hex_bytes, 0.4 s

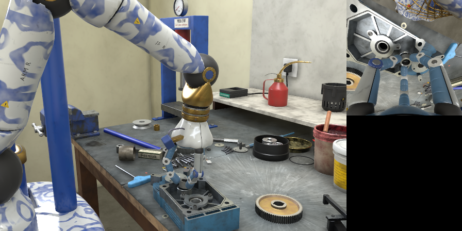R 26 330 699, -12 99 4, -38 -9 92, 23, tips 0 -15 146, 18 11 146, -19 11 147. Camera 393, 0 25 97, 100 1 0

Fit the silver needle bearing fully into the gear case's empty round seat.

8027FF8217B77407E6F118007BB82B86182B82F7AA82D82A
